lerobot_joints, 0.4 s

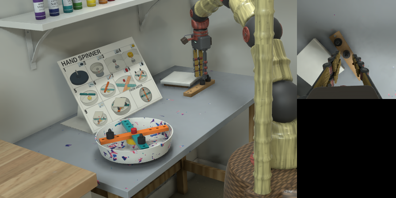R joints 31 36 19 59 0 66 79, 665 -379 70, 1 -1 -100, -94 35 -1, 36. Torso joints 25. Base. Camera -615 1110 703, 70 -63 -35, -69 -72 -8
{"j1.pos": 31.1, "j2.pos": 35.8, "j3.pos": 18.7, "j4.pos": 58.9, "j5.pos": 0.1, "j6.pos": 65.6, "j7.pos": 79.4, "grip.pos": 27, "t1.pos": 25.5, "forward.pos": 0.0, "left.pos": 0.0, "turn_left.pos": 0.0}

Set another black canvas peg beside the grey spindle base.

{"j1.pos": 31.1, "j2.pos": 36.0, "j3.pos": 18.9, "j4.pos": 59.0, "j5.pos": 0.2, "j6.pos": 65.1, "j7.pos": 79.4, "grip.pos": 27, "t1.pos": 25.5, "forward.pos": 0.1, "left.pos": 0.1, "turn_left.pos": 0.0}
